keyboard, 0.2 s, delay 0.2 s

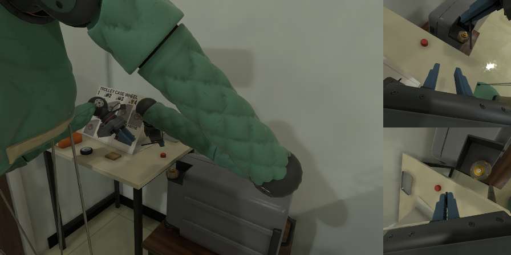R -101 429 936, 20 85 49, 15 47 -87, 4. L -247 448 986, 72 68 -13, -15 -2 -99, 34. Base. Camera 559, 2 35 94, 100 -7 0

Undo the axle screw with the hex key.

R> d12 f7 s11 k7 e2 j4 x4
